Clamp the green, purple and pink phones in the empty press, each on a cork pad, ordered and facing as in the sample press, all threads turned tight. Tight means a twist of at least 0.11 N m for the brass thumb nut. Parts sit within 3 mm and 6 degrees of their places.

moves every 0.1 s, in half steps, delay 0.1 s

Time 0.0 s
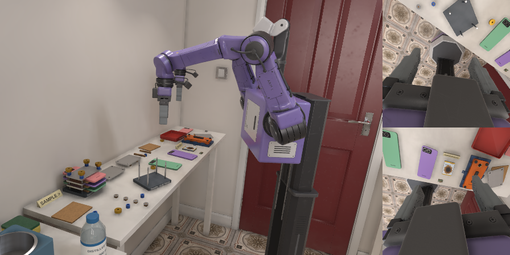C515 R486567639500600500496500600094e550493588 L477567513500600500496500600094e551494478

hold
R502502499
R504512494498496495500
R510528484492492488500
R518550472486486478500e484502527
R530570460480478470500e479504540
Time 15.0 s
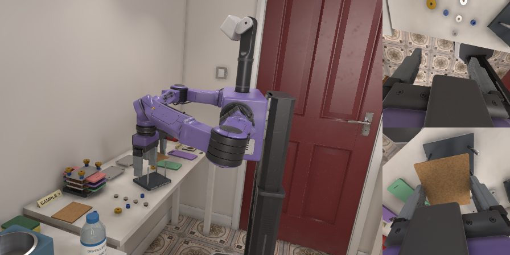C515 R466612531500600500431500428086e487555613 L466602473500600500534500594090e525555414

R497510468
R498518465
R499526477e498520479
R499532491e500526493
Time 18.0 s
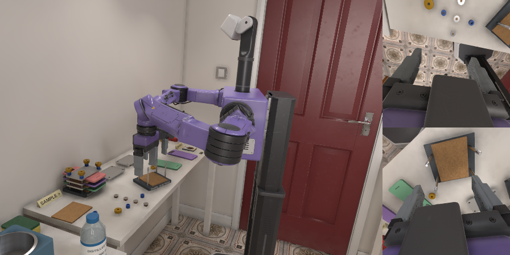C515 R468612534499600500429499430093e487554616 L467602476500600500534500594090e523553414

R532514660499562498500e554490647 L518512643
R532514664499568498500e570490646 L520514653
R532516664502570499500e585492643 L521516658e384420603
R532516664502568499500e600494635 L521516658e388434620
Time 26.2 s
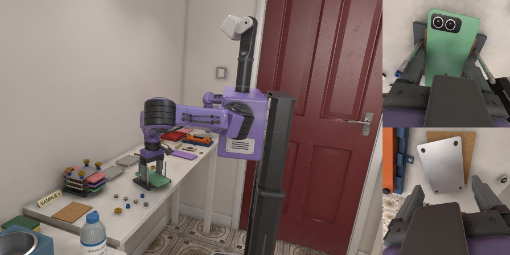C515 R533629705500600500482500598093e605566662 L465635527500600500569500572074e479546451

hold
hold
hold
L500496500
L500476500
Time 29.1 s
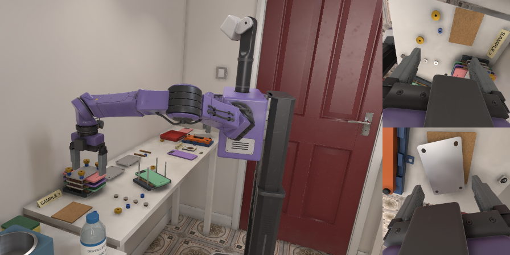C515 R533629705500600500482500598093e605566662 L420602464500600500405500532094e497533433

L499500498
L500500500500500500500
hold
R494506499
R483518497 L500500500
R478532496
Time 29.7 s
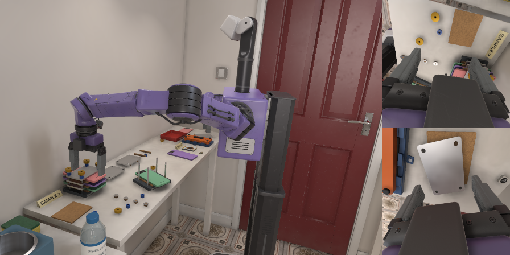C515 R533629705500600500482500598093e605566662 L420602464500600500405500532094e497533433

R479544495
R488546496e487516506
R493538497
R497524499
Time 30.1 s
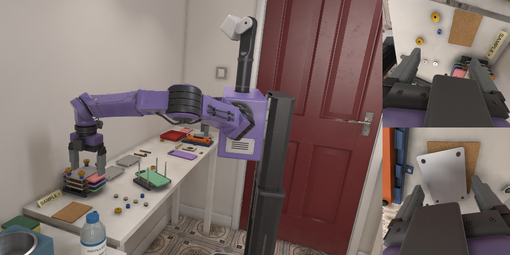C515 R530636704501600500482500598093e602567664 L420602464500600500405500532094e497533433

R500514500
hold
hold
hold
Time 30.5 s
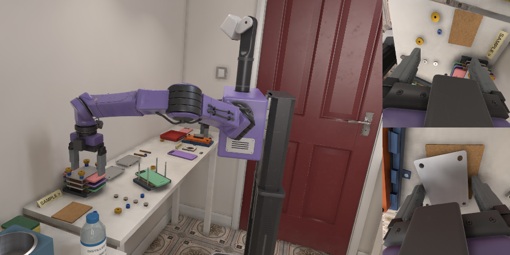C515 R530639704500600500482500598093e602568664 L420602464500600500405500532094e497533433

R500498500500498500477
hold
hold
hold
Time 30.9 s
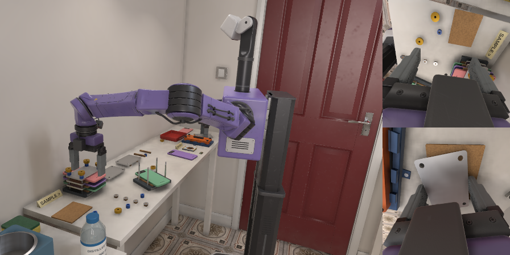C515 R530639704500600500481500598079e602568664 L420602464500600500405500532094e497533433

R500496500
R500474500
R498446497
R494408487
R484384472500498500500
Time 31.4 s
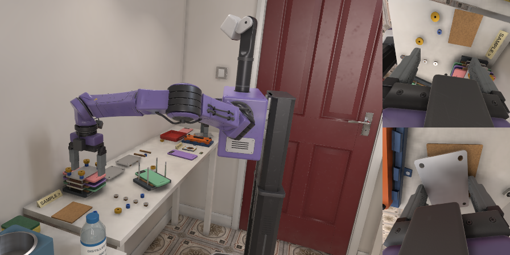C515 R530636704500600500481500598079e602567664 L420602464500600500405500532094e497533433

R466390443500494500500
R447412412500488500500e488480511
R428446384500484500500
R419470367499482498500
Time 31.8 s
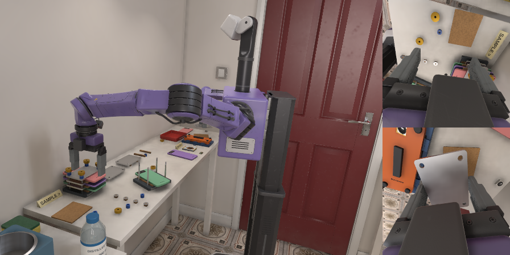C515 R526620698500600501479499598079e603563664 L420602464500600500405500532094e497533433

R413486358497480499500
R411492352497480499500
R413492351498480501500
R416492349498482501500
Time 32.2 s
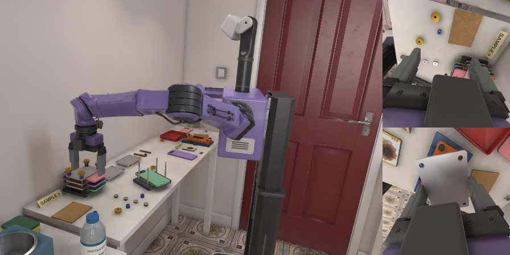C515 R511614674500600500468500595079e595560670 L420602464500600500405500532094e497533433

R419494347498484501500
R423494344498484501500
R428494341498484501500
R434492339498484501500
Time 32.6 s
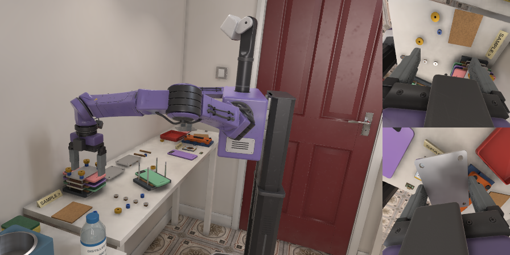C515 R497613648500600500459500591079e576558677 L420602464500600500405500532094e497533433

R440492338498484501500
R443492335500484500500
R448492335500482500500e324490465
R452492334498482501500e325494443
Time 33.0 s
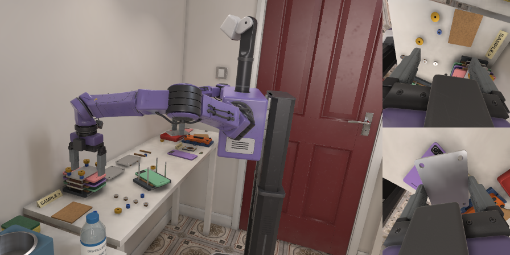C515 R486612622500600500450500587079e548556678 L420602464500600500405500532094e497533433

R455492332498482501500e332494424
R459492330498482501500e341490410
R461492330498482501500e352484390
R461492330498482501500e367488380
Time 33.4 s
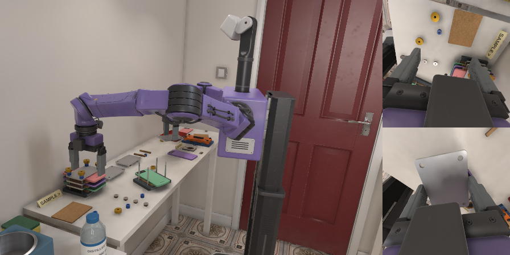C515 R478611594501600501442500581079e519555667 L420602464500600500405500532094e497533433

R463492329498482501500e381488365
R463490329498482501500e396494355
R464492331498482501500e413494348
R462490335499484503500e431496346
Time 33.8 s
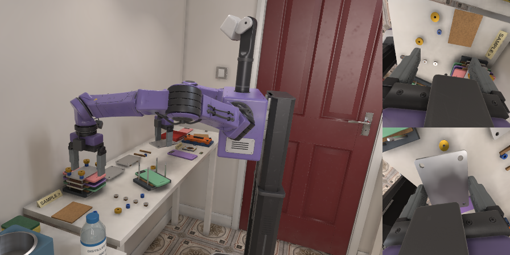C515 R472610566501600501433500575079e498553645 L420602464500600500405500532094e497533433

R464492348498488504500e450498355
R469496366e466504373
R477508402
R485522440
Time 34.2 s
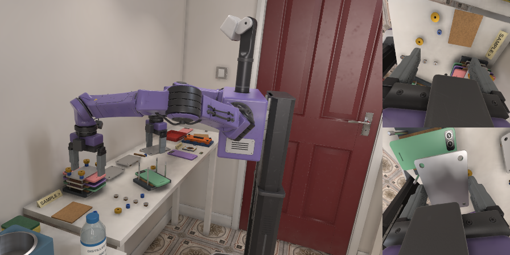C515 R467609543501600501428500570079e488552621 L420602464500600500405500532094e497533433

R491522472498500501500
hold
R498504497
hold
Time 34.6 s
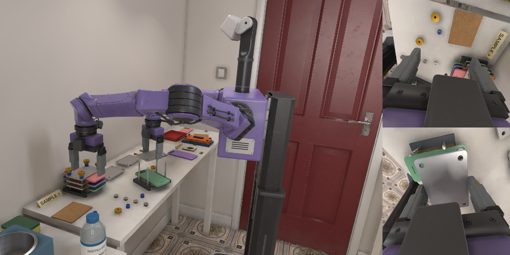C515 R464612532500600500428500569079e487554613 L420602464500600500405500532094e497533433

hold
hold
hold
R504482492
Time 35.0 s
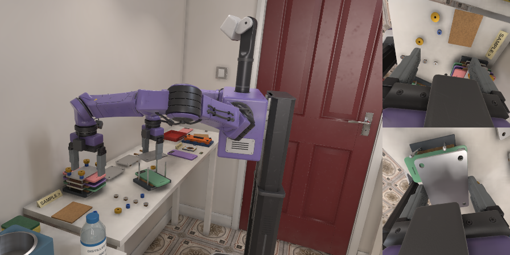C515 R464612532500600500428500569079e487554613 L420602464500600500405500532094e497533433

R506466481
R509456474
R510458476e501478480
R508466483
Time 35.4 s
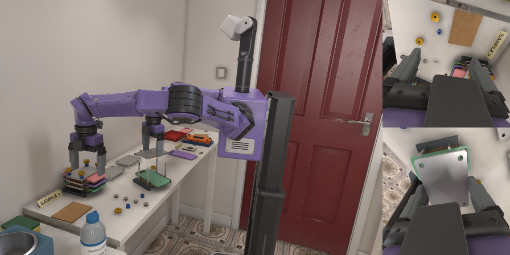C515 R465607529500600500428500569079e487551611 L420602464500600500405500532094e497533433

R505476487
R503482491
R503486491
R503496493
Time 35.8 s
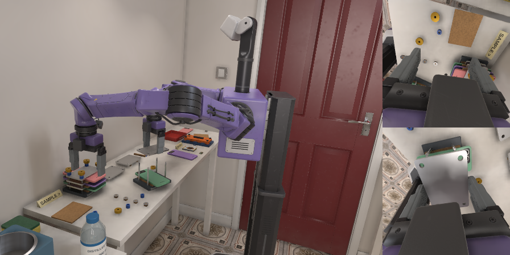C515 R466603527500600500428500569079e487549608 L420602464500600500405500532094e497533433

R502508496
R502516499
R500522500
R500538500e497528499
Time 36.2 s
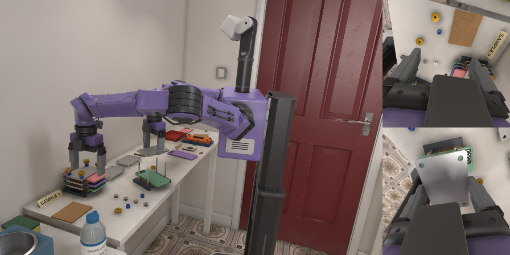C515 R466604526500600500428500569079e487549608 L420602464500600500405500532094e497533433

R500554500e496542498
R500568500
R501570502
R501558502
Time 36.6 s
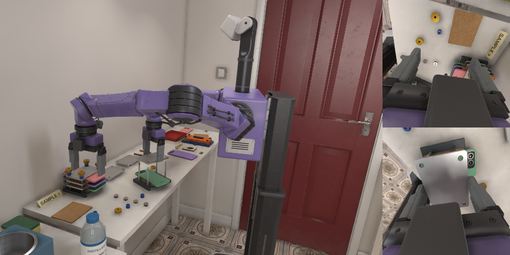C515 R466612526500600500428500569079e486554608 L420602464500600500405500532094e497533433

R501540502
R500522500
hold
hold
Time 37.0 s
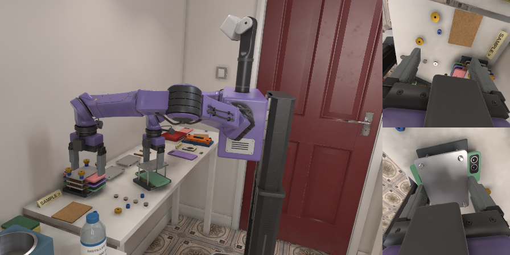C515 R466621526500600500428500569079e486559608 L420602464500600500405500532094e497533433

hold
hold
R501516502
R501534502e501528497
R500552500
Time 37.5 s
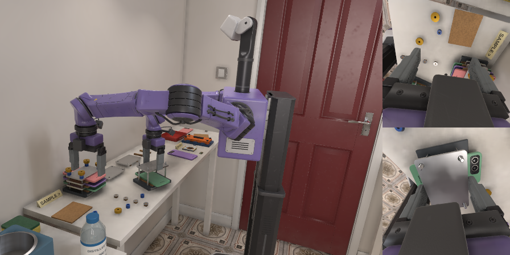C515 R466622526500600500428500569079e486559607 L420602464500600500405500532094e497533433

R502558499
R500550500
R501538502
R501520502
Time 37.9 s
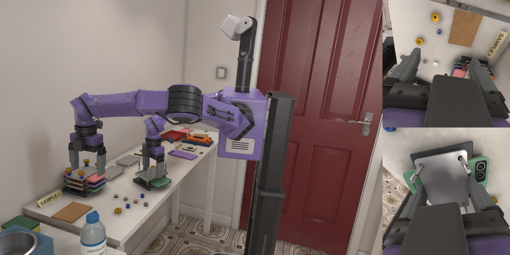C515 R466630526500600500428500569079e487565607 L420602464500600500405500532094e497533433

R503510501499500498510
R500502500500500500506
R500500500
hold
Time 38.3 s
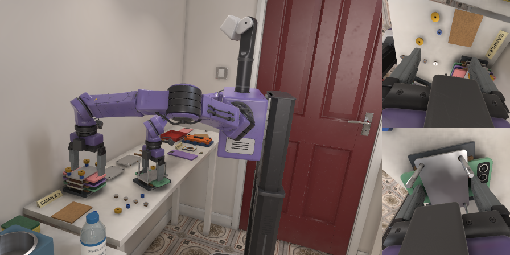C515 R466633526500600500428500569089e487566607 L420602464500600500405500532094e497533433

R500496500
R500476500e499494503
R500448500
R501414502
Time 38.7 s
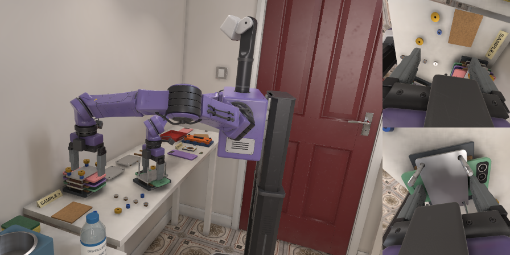C515 R466631526500600500428500569085e487565607 L420602464500600500405500532094e497533433

R502390503500500500509e498438508 Le498500501
R505400518
R509426538
R516460576501502497500e509474576
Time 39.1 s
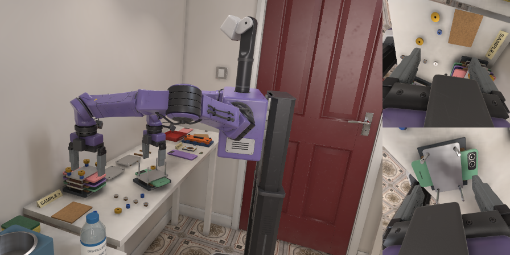C515 R467615528500600500428500569094e486557609 L420602464500600500405500532094e497533433

R522484611501506497500e518490611
R528500641502514499500e532498638
R532506657500520500500e547498647
R534508663502524499500e564498655
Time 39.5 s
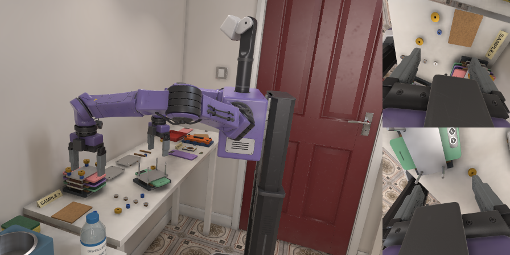C515 R469612543500600500430500571094e489554625 L420602464500600500405500532094e497533433

R535508665502524499500e581502650
R534508666502524499500e596502640
R534510666502524499500e612504632
R534508666502524499500e625508623
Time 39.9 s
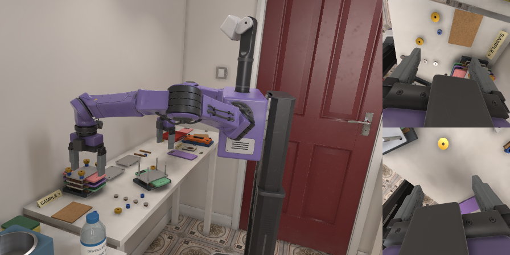C515 R475613574499600499442500581094e501554650 L420602464500600500405500532094e497533433

R536508667501524497500e641512610 Le499502498
R538506665502524499500e653510596
R541510666502522499500e660516577
R542506665502522499500
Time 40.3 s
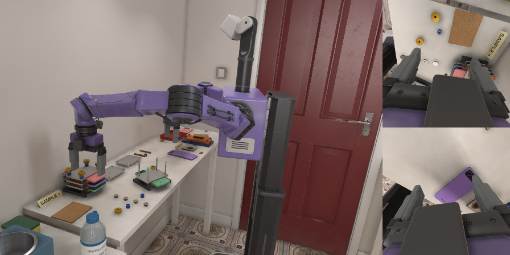C515 R481614601499600499453501588094e524555670 L420602464500600500405500532094e497533433

R547506664502520499500
R553506662502520499500
R556508660502520499500
R561508657502522499500
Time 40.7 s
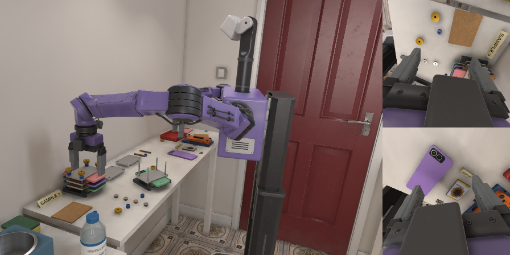C515 R489615628499600499464501593094e553557679 L420602464500600500405500532094e497534433

R566508656502522499500
R572508654502522499500
R576506654502522499500
R581506653502522499500
